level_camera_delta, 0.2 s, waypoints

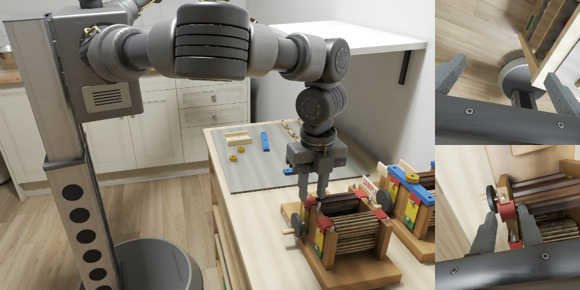R 184 428 579, 0 100 0, 98 0 17, 31. L 19 355 1443, 0 100 0, 32 0 -95, 110. Base. Camera 575, -2 46 89, 100 5 0

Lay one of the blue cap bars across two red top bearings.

R496478520500501500507 L500500500 B500500500
